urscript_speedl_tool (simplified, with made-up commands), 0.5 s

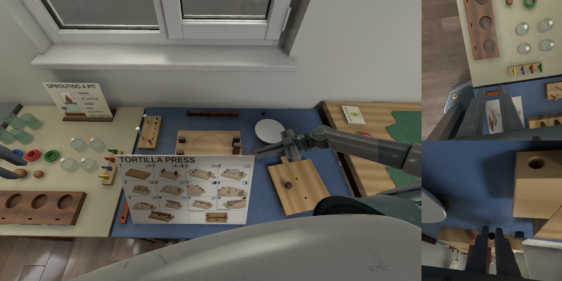R 214 716 388, -82 58 2, -3 -1 -100, 13. L -463 392 174, 0 100 0, 2 0 100, 23. Base. Head -14 57. Camera 740, 0 84 54, 100 0 0

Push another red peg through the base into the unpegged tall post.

right: speedl(in_tool([-0.001, -0.002, 0.003, 0.00, 0.00, -0.01]), a=5)
right: rq_move(255)
left: speedl(in_tool([0.000, 0.000, 0.000, 0.00, 0.00, 0.00]), a=5)
left: rq_move(210)
set_base([0.000, 0.000, 0.000])
set_head([0.00, 0.00])
